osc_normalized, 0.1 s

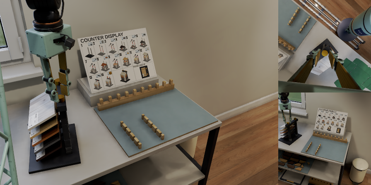R 515 -253 314, 0 0 -100, -50 87 0, 40. Base. Camera -311 -94 809, 73 -44 -53, -50 -86 2

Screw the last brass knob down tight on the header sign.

[0.033, -0.008, 0.075, -0.001, -0.001, 0.108, 0.54, 0.000, 0.000, 0.000]
